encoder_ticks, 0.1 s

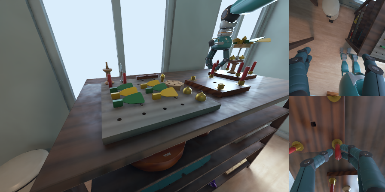R joints 83 104 -81 59 115 -77 -14, 410 -702 90, 2 -1 -100, 97 -23 2, 18, tips 0 -18 145, 12 17 146, -12 17 146. L joints 114 74 -53 98 -72 115 -33, 472 243 299, 0 0 -100, 0 -100 0, 126, tips 0 75 145, 12 -74 147, -12 -74 147. Torso joints 409. Base. Head -35 25. Camera 175 -53 171, 74 -52 -42, -57 -82 0
2991,3233,1124,2720,3351,1169,1892,18,0,-18,145,12,17,146,-12,17,146,3341,2887,1447,3165,1234,3355,1671,126,0,75,145,12,-74,147,-12,-74,147,409,0,0,2048,1650,2333

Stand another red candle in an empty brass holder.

3006,3241,1138,2721,3337,1142,1896,25,0,-23,145,12,21,146,-12,21,146,3341,2887,1447,3165,1234,3355,1671,126,0,75,145,12,-74,147,-12,-74,147,409,0,0,2048,1651,2333
